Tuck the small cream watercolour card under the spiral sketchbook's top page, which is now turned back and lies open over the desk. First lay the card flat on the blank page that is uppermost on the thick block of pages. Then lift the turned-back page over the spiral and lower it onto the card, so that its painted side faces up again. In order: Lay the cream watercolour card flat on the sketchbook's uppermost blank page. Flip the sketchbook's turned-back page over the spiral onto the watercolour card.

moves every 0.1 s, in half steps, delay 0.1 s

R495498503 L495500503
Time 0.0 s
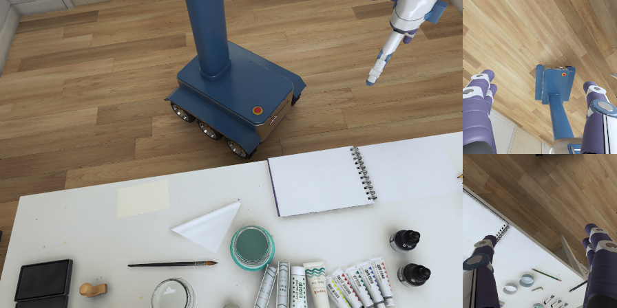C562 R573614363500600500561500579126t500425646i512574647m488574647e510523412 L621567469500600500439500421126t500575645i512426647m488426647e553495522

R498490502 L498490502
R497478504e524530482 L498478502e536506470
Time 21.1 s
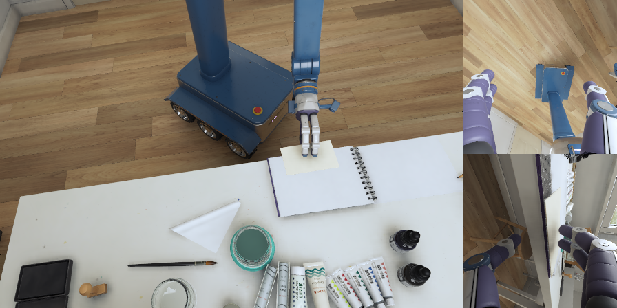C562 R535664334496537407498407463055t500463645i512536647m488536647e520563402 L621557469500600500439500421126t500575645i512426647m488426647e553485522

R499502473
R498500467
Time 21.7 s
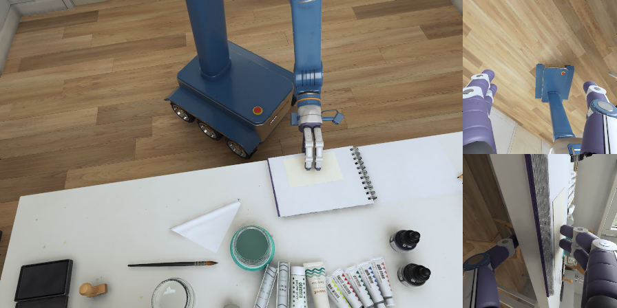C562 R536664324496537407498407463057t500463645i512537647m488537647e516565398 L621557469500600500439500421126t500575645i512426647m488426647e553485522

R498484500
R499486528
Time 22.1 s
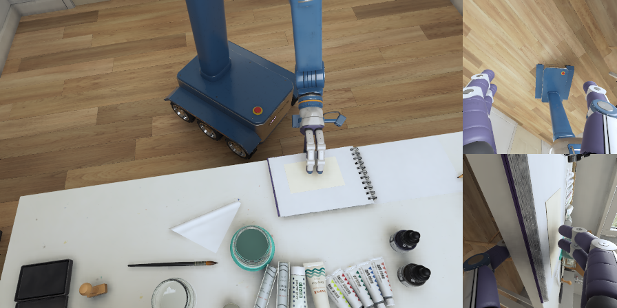C562 R537663326496537407498407463055t500463645i512535647m488535647e518562400 L621557469500600500439500421126t500575645i512426647m488426647e553485521

R504496562i500501500
R504498562
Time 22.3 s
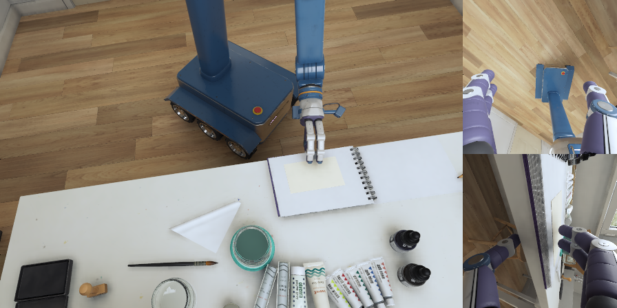C562 R538662332496537407498407463055t500463645i512535647m488535647e521561403 L621557469500600500439500421126t500575645i512426647m488426647e553485521

R503498558
R499498536
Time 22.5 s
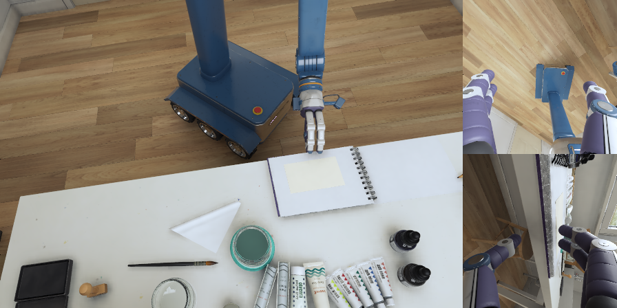C562 R539662339496537407498407463055t500463645i512536647m488536647e524560407 L621557469500600500439500421126t500575645i512426647m488426647e553485521

hold
hold
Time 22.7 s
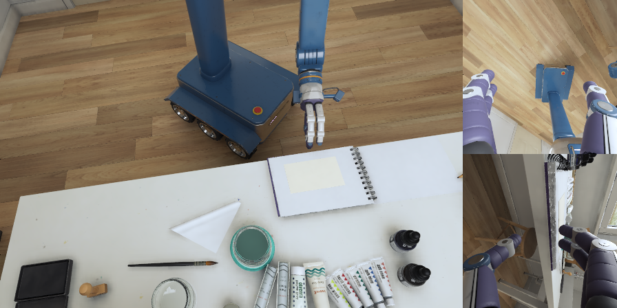C562 R539662342496537407498407463056t500463645i512536647m488536647e524560408 L621557469500600500439500421126t500575645i512426647m488426647e553485521

hold
hold
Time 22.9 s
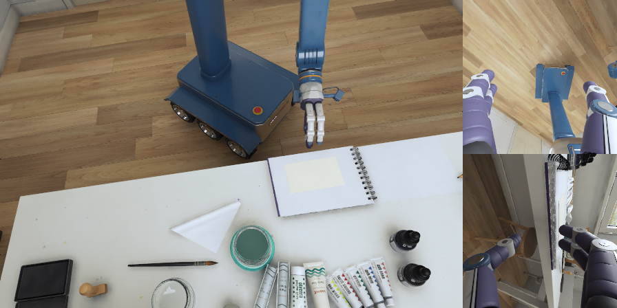C562 R539662342496537407498407463056t500463645i512536647m488536647e524560408 L621557469500600500439500421126t500575645i512426647m488426647e553485521

R496476509504510478500t500506500i500494500m500494500
R497456516508518459500t500512500i500488500m500488500
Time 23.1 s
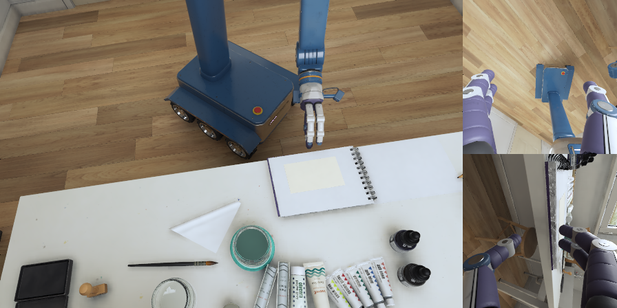C562 R539662342496537407498407463056t500463645i512536647m488536647e524560408 L621557469500600500439500421126t500575645i512426647m488426647e553485521

R497450518509522453500t500512500i500488500m500488500
R495452513512522451500t500512500i500487500m500488500
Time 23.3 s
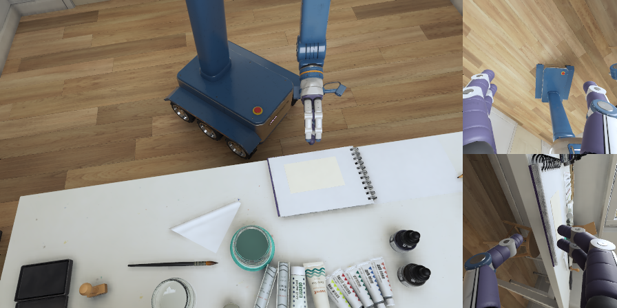C562 R539657344496542409477411460042t500470646i512529647m488529647e525550409 L621557469500600500439500421126t500575645i512426647m488426647e553485521

R497456504512522451500t500511500i500488500m500488500
R502464492509524453500t500503499i500497499m500497499
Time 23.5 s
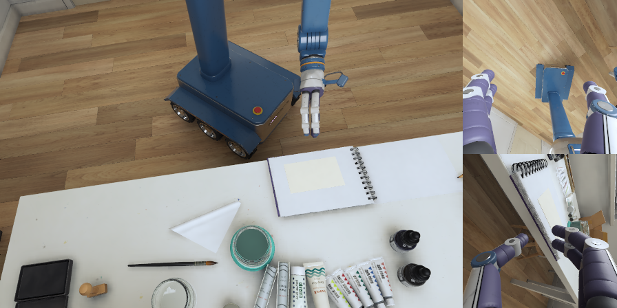C562 R539652345497546411458419459028t500477646i512522647m488523647e524543410 L621557469500600500439500421126t500575645i512426647m488426647e553485521

R510472471509524453500t500504500i500495500m500496500
R517480452511522455500t500503499i500497499m500498499
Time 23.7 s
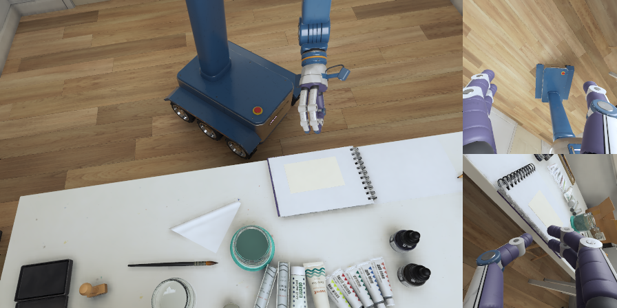C562 R540649343498550413440430461021t500480645i512518647m488519646e521539408 L621557469500600500439500421126t500575645i512426647m488426647e553485521

R522484439511522453500t500507498i500494499m500494499
R521488433509522453500t500501500i500499500m500499500
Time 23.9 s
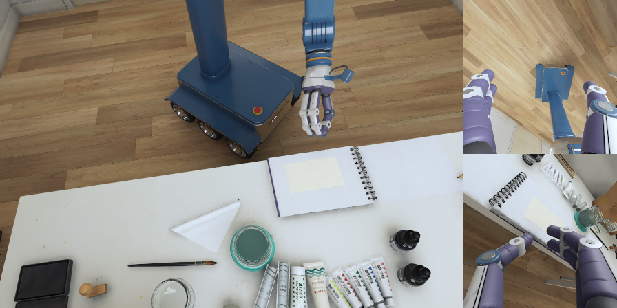C562 R542647337500554416426443464017t500483645i512516646m488517646e518537404 L621557469500600500439500421126t500575645i512426647m488426647e553485522

R522490431509522453500t500504499i500497499m500497499
R521490435509520453500t500499501i500500501m500501500
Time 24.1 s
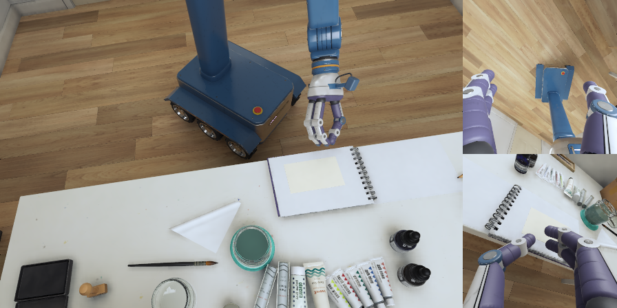C562 R545646331502556417417455468013t500485644i512515646m488515646e516537401 L621557469500600500439500421126t500575645i512426647m488426647e553485522

R519490436509520455500t500503499i500496499m500497499
R516492440508520457500t500500501i500499500m500500501
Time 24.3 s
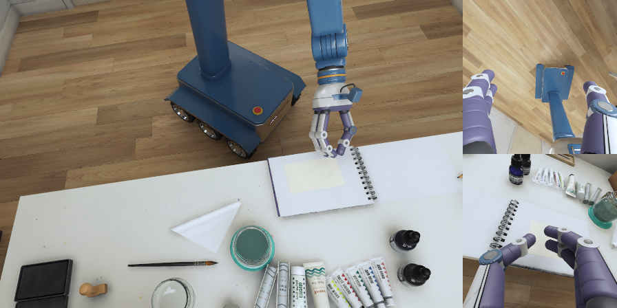C562 R549645322507559420406477475012t500485644i512514646m488515646e511539396 L621557469500600500439500421126t500575645i512426647m488426647e553485522

R507494465505512473500t500504499i500497499m500497500
R498494489t500498501i500502501m500501501
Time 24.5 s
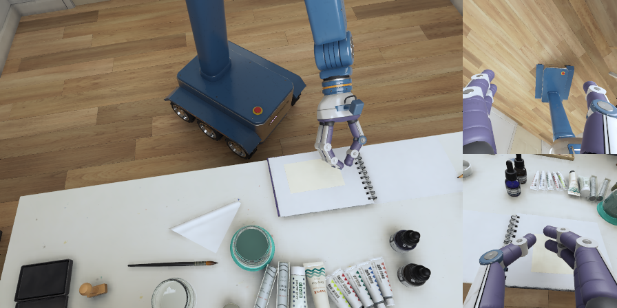C562 R551645315510561421402492481010t500486644i512513646m488514646e509540394 L621557469500600500439500421126t500575645i512426647m488426647e553485522

R495496503498500500500
hold
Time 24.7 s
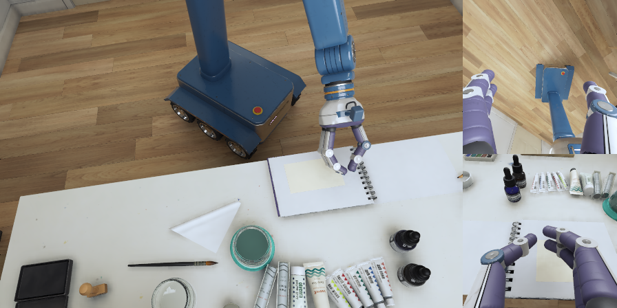C562 R551645315511561421402494482010t500487644i512513646m488514646e509540394 L621557469500600500439500421126t500575645i512426647m488426647e553485522

R494500499
R496504469i500501500
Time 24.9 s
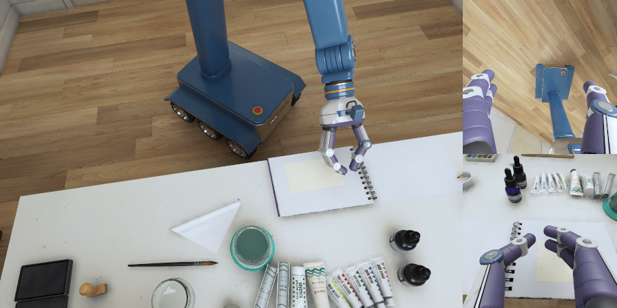C562 R551645315511560421402493482013t500485645i512514647m488515646e509541394 L621557469500600500439500421126t500575645i512426647m488426647e553485522

R498510436500502502500
R499512422
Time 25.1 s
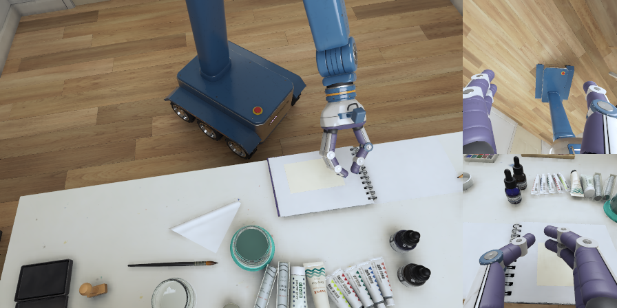C562 R552645309510560421402493482013t500485645i512514647m488515646e508546392 L621557469500600500439500421126t500575645i512426647m488426647e553485522

R498512426
R493516450
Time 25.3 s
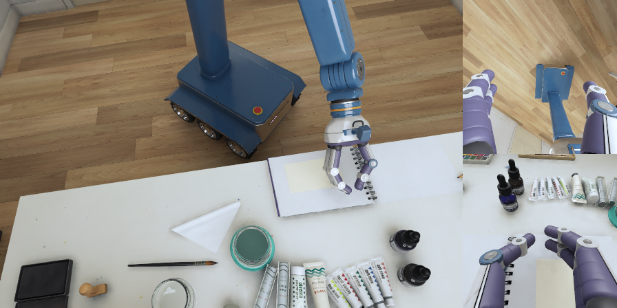C562 R553647302509561421402492483013t500484645i512515647m488515646e508550391 L621557469500600500439500421126t500575645i512426647m488426647e553485522

R491522474
R489524496
